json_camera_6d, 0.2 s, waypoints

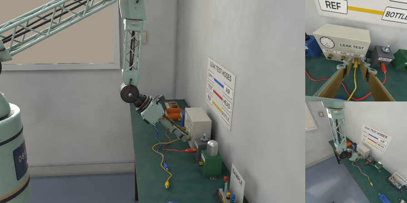R 145 161 1510, 74 60 29, 11 32 -94, 36. Base. Camera 708, 1 -95 -32
{"arm": {"position": [0.145, 0.161, 1.510], "rotation": [0.662, -0.731, -0.166, 0.114, 0.317, -0.942], "gripper": 0.036}, "base": [0.000, 0.000, 0.000]}

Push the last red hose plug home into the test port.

{"arm": {"position": [0.142, 0.161, 1.510], "rotation": [0.665, -0.729, -0.164, 0.114, 0.316, -0.942], "gripper": 0.036}, "base": [0.000, 0.000, 0.000]}
